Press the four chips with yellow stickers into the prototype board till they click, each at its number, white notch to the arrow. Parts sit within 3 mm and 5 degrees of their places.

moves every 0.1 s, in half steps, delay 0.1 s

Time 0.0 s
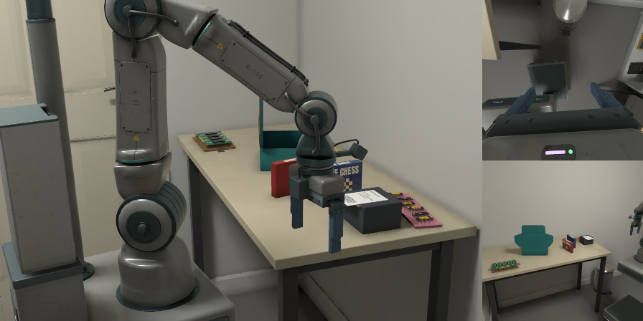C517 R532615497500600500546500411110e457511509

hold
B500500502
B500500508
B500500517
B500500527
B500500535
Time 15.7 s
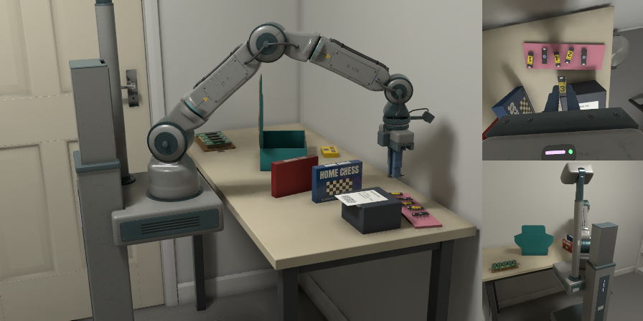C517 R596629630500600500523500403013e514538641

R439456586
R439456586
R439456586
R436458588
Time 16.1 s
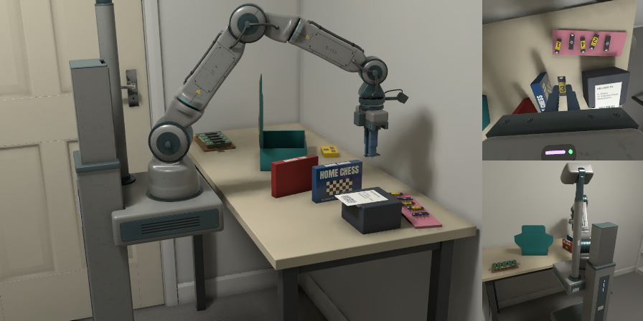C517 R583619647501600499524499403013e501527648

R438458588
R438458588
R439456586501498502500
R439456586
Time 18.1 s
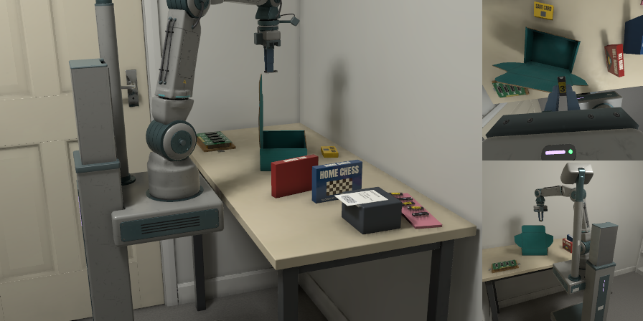C517 R516575735500600499526499403013e464514663

R427510586
R431526585
R435540585502498500500
R442548583
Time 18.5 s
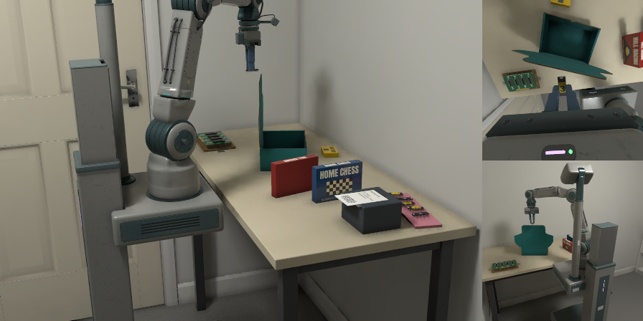C517 R501579753500600499526499403013e466516672

R446556584
R448562582
R450564581502498500500
R453566579
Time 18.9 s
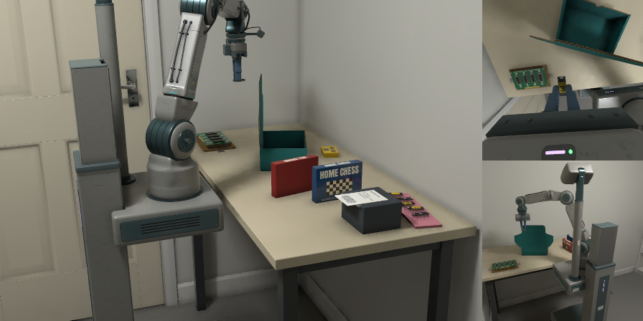C517 R490592770500600500527500404013e470521684

R455566580
R455570580
R455570580500498498500
R455570578
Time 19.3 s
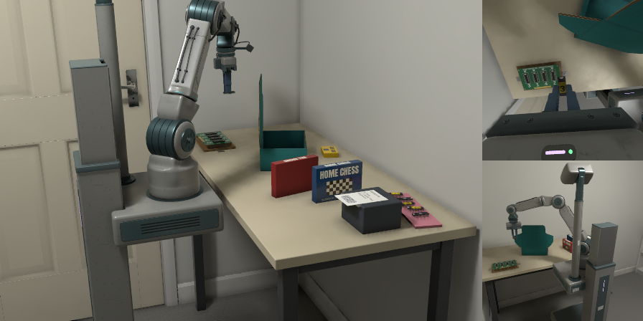C517 R481606786500600499528499404013e472530700

R455572578502498500500
R458574576
R460574577
R458574574
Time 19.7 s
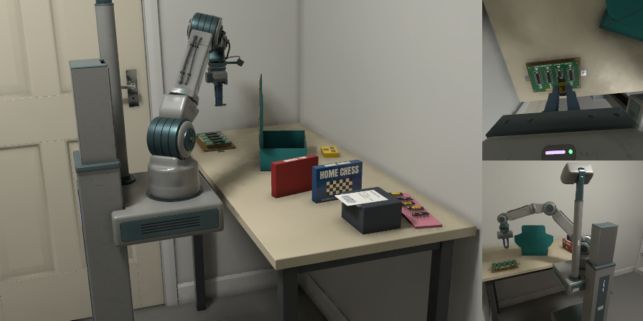C517 R471621802500600500528500404013e470544716

R460578573500498500500
R461580569
R467578562
R472570549
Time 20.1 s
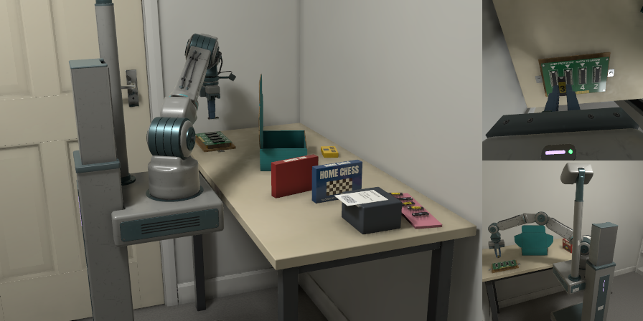C517 R463638817500600499529499404013e465562730

R483552529
R492536515
R499516504
hold
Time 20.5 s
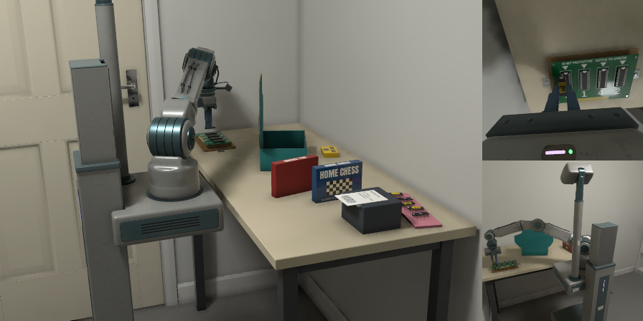C517 R461646821500600500529500404013e463570734

hold
R500498500
hold
R500500498
R500504490500498500500
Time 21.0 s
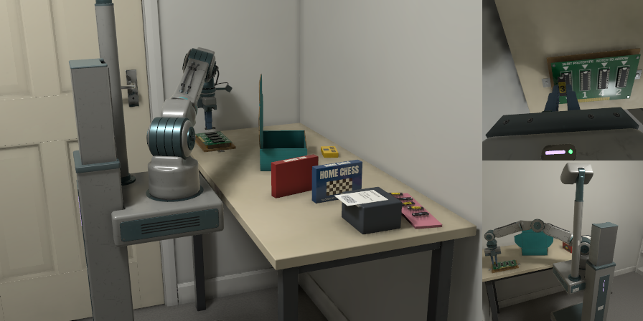C517 R461646821500600500529500404013e463569734

R500508482
R502508484500498500500
R504508493
R506510499
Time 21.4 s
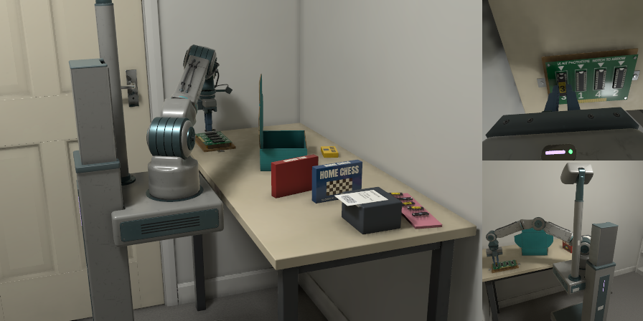C517 R462648818500600500530500405013e464567733

R504510501
R502514500
R500518500e508510502
R500520500
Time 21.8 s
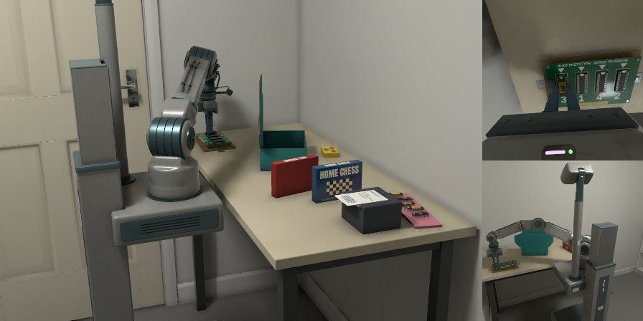C517 R462649818500600500530500405013e465568733

R500524500500500500500
R502520500
R502516500
R502506500
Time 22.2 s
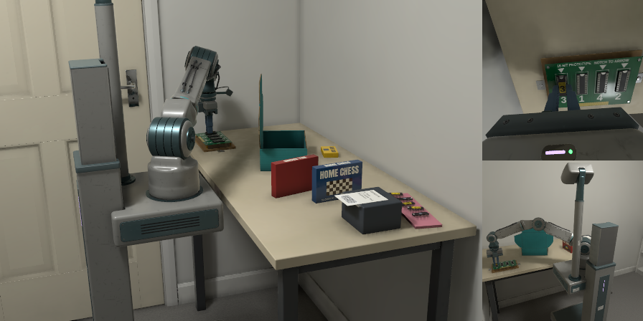C517 R462650818500600500530500405013e465568733

R500498498
R500496498
hold
hold
R500496498500500500510
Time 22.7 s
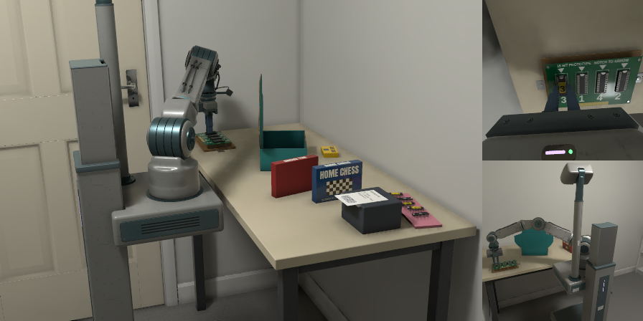C517 R462650818500600500530500405013e465567733

hold
hold
hold
R502492499
R503478495
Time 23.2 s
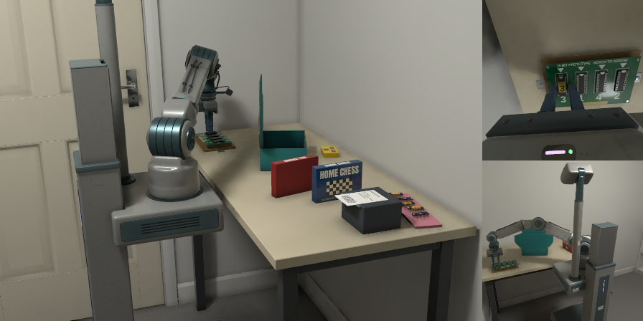C517 R462649818500600500530500405023e465567733

R510458482500502500500
R521436464500504500500
R531422448500506500500
R535416436500506500500
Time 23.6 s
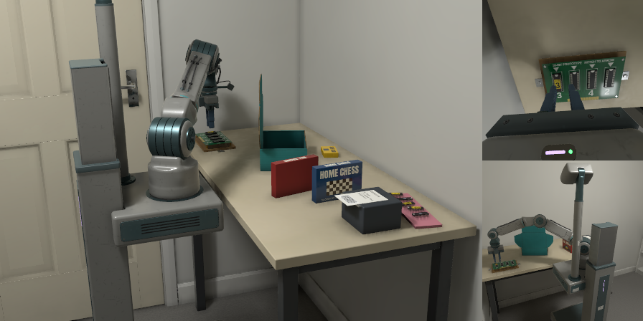C517 R465639813500600500529500404023e468556726

R539418431498508500500
R542420428498508500500
R542422426500508500500
R542424426500508500500
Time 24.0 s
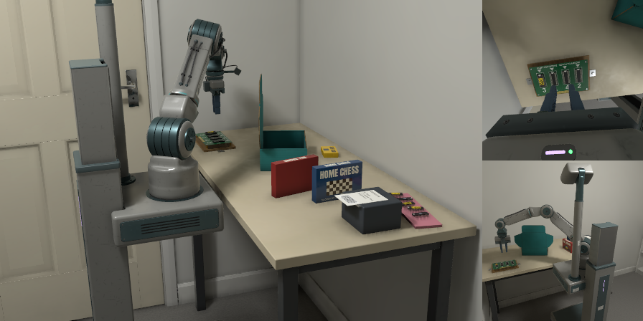C517 R473623799500600500524500403023e471539711

R542424426498508500500
R544426426498508501500
R544428424498508501500
R545428422500508500500
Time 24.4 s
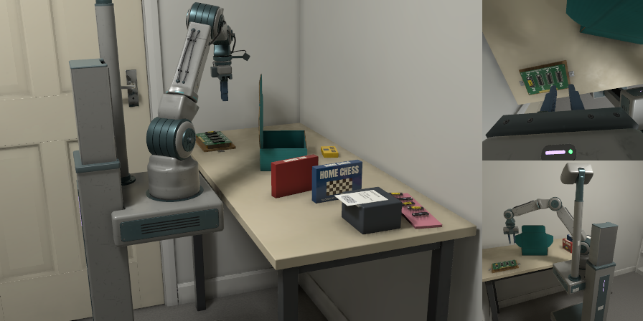C517 R482607784500600500518500402023e471528696

R545428422500508500500
R547430423498508500500
R547432423498508500500
R547434423498508500500
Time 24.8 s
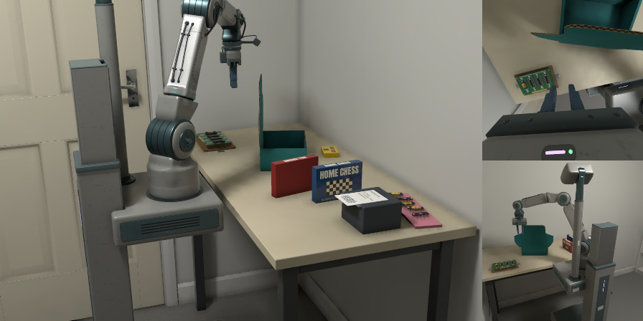C517 R492592768500600500512500401023e469520681

R549434421500506500500
R554440420500506500500
R558448417500506500500
R563458416498506500500
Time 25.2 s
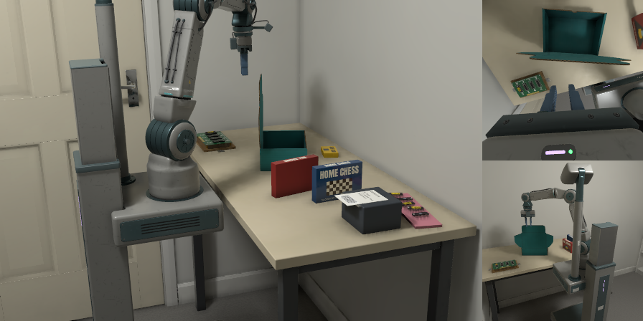C517 R502579752500600501507501400023e465515669

R567474415498506500500
R573494416498506500500
R575510417
R576524419500504500500
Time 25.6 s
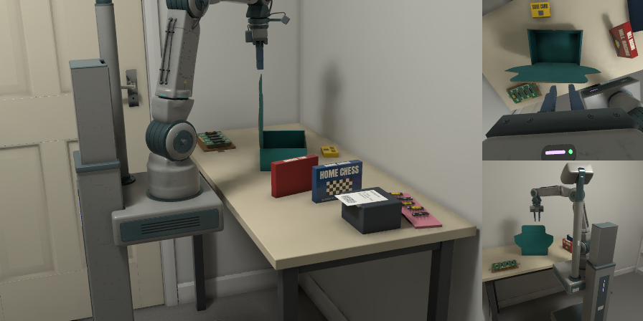C517 R516575734500600500503500400023e463514662

R573534423
R573540425500502500500
R573544427498502500500
R573548427498504500500
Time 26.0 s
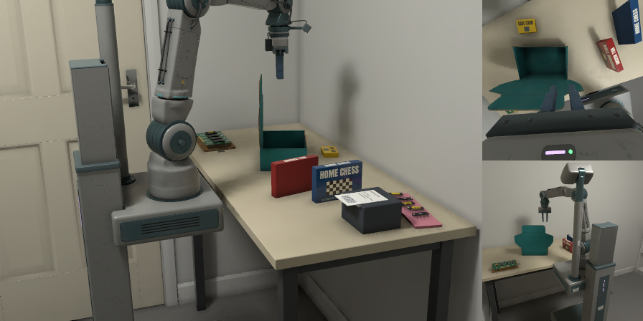C517 R532582718500600500502500400023e466514660

R573550425
R571550424500502500500
R569550424500502500500
R565550423500504500500
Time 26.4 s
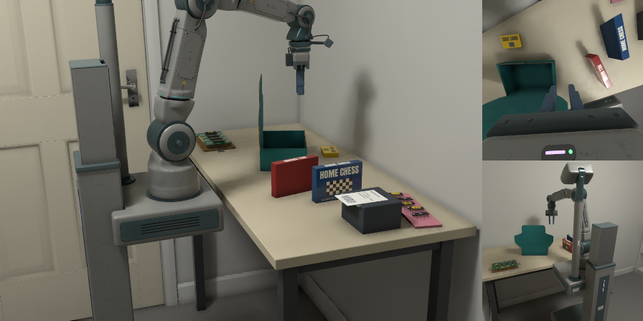C517 R547592702500600500500500400023e472515659

R565550423
R563550422500504500500
R566548421500504498500
R566548421500504498500
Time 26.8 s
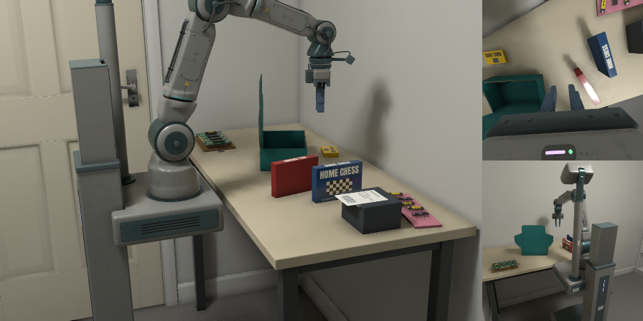C517 R560603686499600500497500400023e482518658

R566546421498504500500e557522485
R566548421498504500500
R568546421500504500500
R568546421500506500500
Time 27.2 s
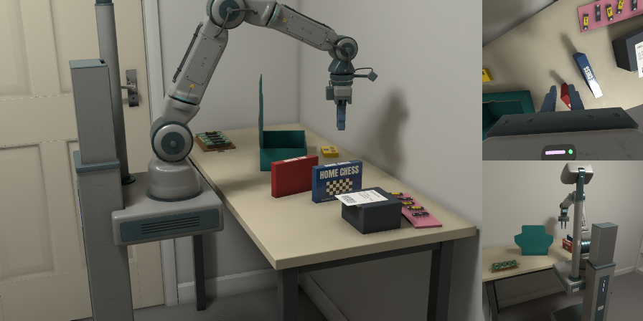C517 R574613670500600500494500400023e494523655

R568546421
R568546421500504498500
R568546421500504498500
R568548421500506500500
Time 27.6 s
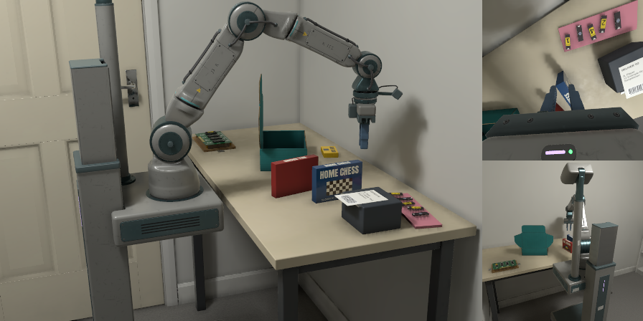C517 R588622653500600500491500400023e507532650

R567550423
R565552423499504498500
R565554425499504498500
R564556427500504498500
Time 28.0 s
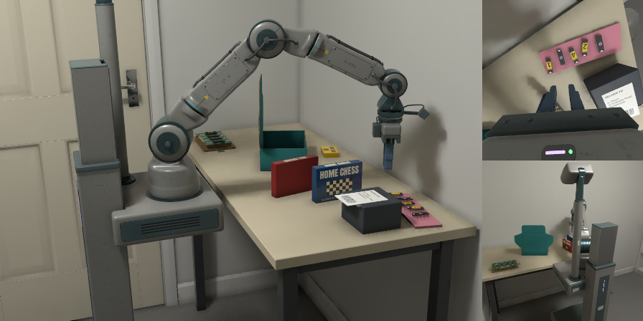C517 R602633637500600500488500401023e521545643

R559560434500504500500
R548562443
R533556463499502498500
R517542479
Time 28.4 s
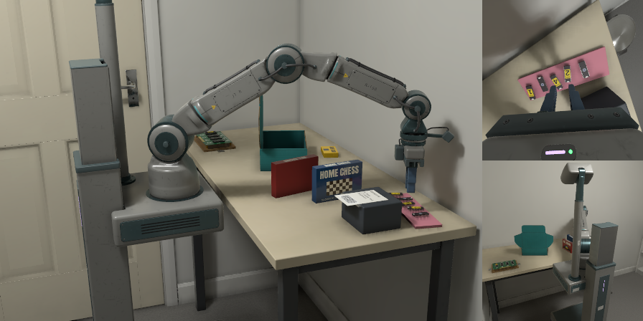C517 R613646624499600500486500401023e531560637

R506524491
R502508499500500500500
hold
hold
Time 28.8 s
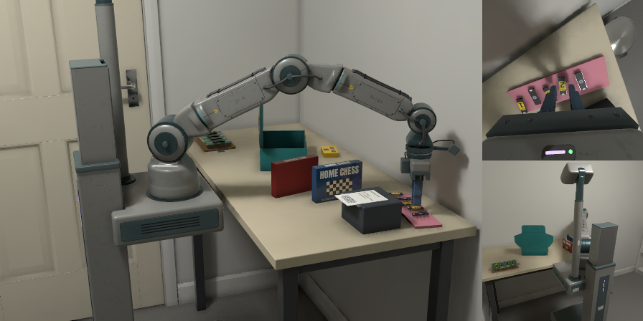C517 R614650622500600500485500401023e532562636

hold
R500510500
R500518500
R500520502
R500514502
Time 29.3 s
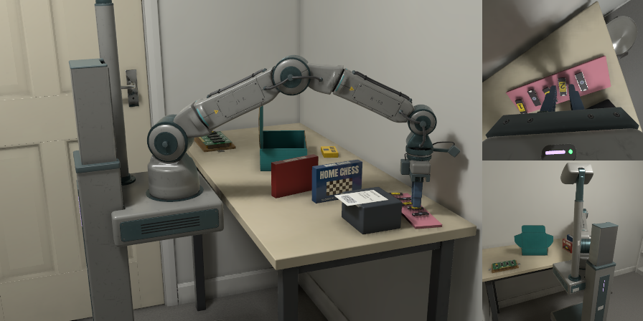C517 R614653622500600500485500401023e532563636

hold
R500502500500500500477
hold
hold
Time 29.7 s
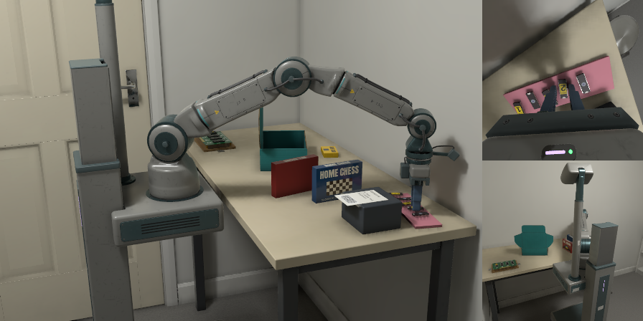C517 R614654623500600500485500401014e533564636

hold
R500498500
R498486501
R492468506500496500500
R479444520500486500500
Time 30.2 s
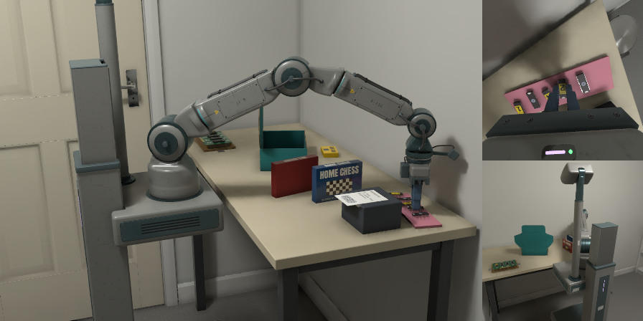C517 R614652623500600500485500401013e532562637

R463428537500476500500
R447422553500466500500
R436426563500460500500
R431436568500458502500
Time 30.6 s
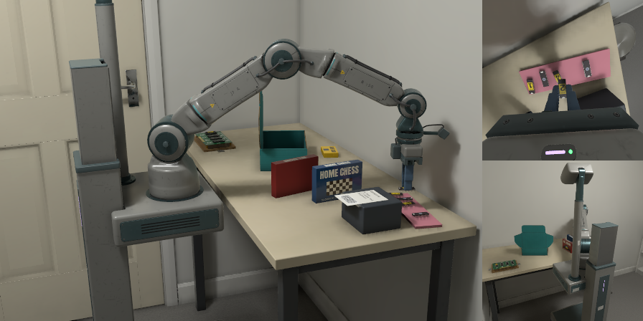C517 R605638631501600500504500400013e521546641

R428440572500456502500
R427446573500454502500
R427448573500452500500
R427450575500452500500
